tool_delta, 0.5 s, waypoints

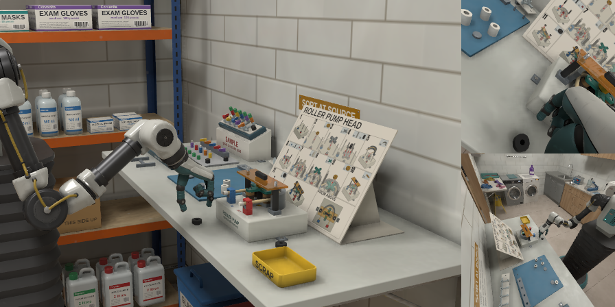R -88 500 1489, 0 100 1, 87 0 49, 37, tips 15 11 124, 15 83 125, 6 43 74, -10 40 66, -21 39 59. Base. Camera 554, 0 24 97, 100 0 0

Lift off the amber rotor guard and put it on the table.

R482533410501500581501t500500500i500500500m499500499r500500500l500500500 B500500500
